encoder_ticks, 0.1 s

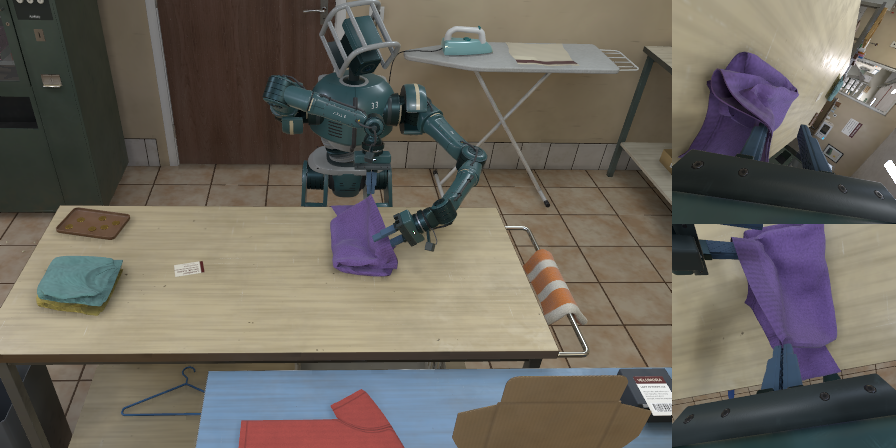R joints 126 7 -109 99 112 -72 85, 410 39 1011, 21 0 -98, 0 -100 0, 2. L joints 79 31 -81 63 135 -62 29, 592 56 944, 2 -85 -52, 22 -50 84, 40. Torso joints 339. Base. Camera 2001 -166 2050, -80 5 -59, 4 100 3
3478,2122,810,3173,3320,1228,3011,2,2947,2401,1124,2762,3585,1346,2376,40,339,0,0,2048

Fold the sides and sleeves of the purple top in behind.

3478,2122,810,3173,3321,1228,3011,1,2947,2401,1124,2763,3584,1346,2376,32,339,0,0,2048
